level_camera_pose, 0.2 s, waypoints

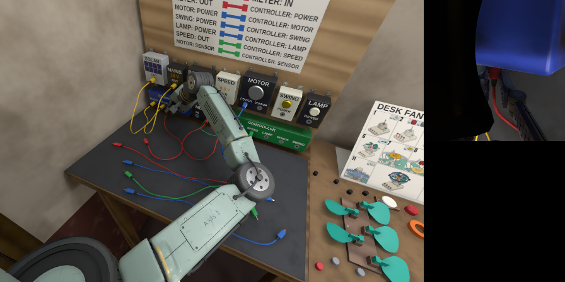R -135 468 693, -49 76 44, 73 63 -27, 13. Base. Camera 523, 5 68 73, 100 -8 0
R466617423451576544573563473013 B500500500

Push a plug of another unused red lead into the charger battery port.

R466617423451576544573563473026
